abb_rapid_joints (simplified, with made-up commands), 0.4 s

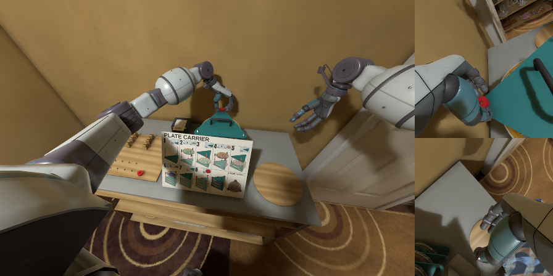R joints 93 40 -81 79 93 -94 102, 748 -172 289, -34 63 -70, 30 -63 -71, 44, tips 22 26 153, 30 90 154, 6 90 154. L joints 74 38 -55 71 86 -69 -36, 833 214 221, -1 -1 -100, -51 86 0, 34, tips 21 -30 153, 30 -86 154, 6 -84 154. Torso joints 555. Base. Head 22 46. Camera 121 30 707, 65 26 -72, 37 -93 0
T_ROB_R: MoveAbsJ [93.4,40.0,-80.5,79.1,92.7,-94.0,102.0], v10, fine, tool0;
T_ROB_R: g_MoveTo 44.0;
T_ROB_R: Set_thumb [21.7,25.6,153.0];
T_ROB_R: Set_index [30.3,89.8,154.5];
T_ROB_R: Set_middle [5.8,90.2,154.2];
T_ROB_L: MoveAbsJ [74.0,37.6,-54.8,70.9,86.1,-69.3,-36.3], v10, fine, tool0;
T_ROB_L: g_MoveTo 34.5;
T_ROB_L: Set_thumb [20.8,-30.2,153.1];
T_ROB_L: Set_index [30.2,-86.2,154.5];
T_ROB_L: Set_middle [6.1,-84.0,154.1];
Set_torso [555.5];
Set_base [0.0,0.0,0.0];
Set_head [22.0,45.7];

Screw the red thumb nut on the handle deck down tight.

T_ROB_R: MoveAbsJ [93.4,40.1,-80.5,79.3,92.7,-94.0,102.1], v10, fine, tool0;
T_ROB_R: g_MoveTo 43.9;
T_ROB_R: Set_thumb [21.5,25.7,153.0];
T_ROB_R: Set_index [30.3,89.7,154.5];
T_ROB_R: Set_middle [5.9,91.1,154.2];
T_ROB_L: MoveAbsJ [75.4,35.5,-54.2,64.6,86.8,-70.3,-40.6], v80, fine, tool0;
T_ROB_L: g_MoveTo 35.2;
T_ROB_L: Set_thumb [20.3,-31.0,152.7];
T_ROB_L: Set_index [30.2,-85.7,154.7];
T_ROB_L: Set_middle [6.1,-85.6,154.1];
Set_base [-0.1,0.1,0.0];
